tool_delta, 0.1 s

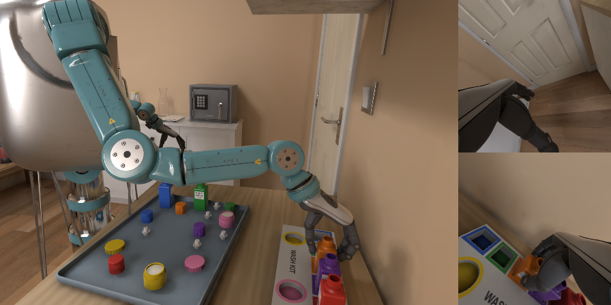R 212 348 482, 0 100 0, 97 0 -26, 37, tips 15 20 124, 21 72 125, 4 72 125. L -276 375 1274, 0 100 0, -93 0 -38, 96, tips 15 12 123, 21 -106 124, 4 -106 125. Base. Camera 419, 1 28 96, 100 -2 0

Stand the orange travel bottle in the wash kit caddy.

R500500488500500500512t500492500i500509500m500508500 B500500500
